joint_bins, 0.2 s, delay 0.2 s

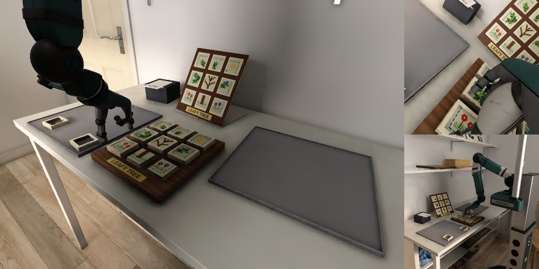R joints -19 55 139 -52 11, 400 140 72, -2 11 -99, 98 19 0, 49, tips 15 3 124, 15 90 125, 7 44 73. Torso joints 782. Camera 172 -353 351, 66 57 -50, 66 -75 2

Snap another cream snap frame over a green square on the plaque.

103 127 113 142 97 125 128 128 128 128 128 128 128 128 128 128
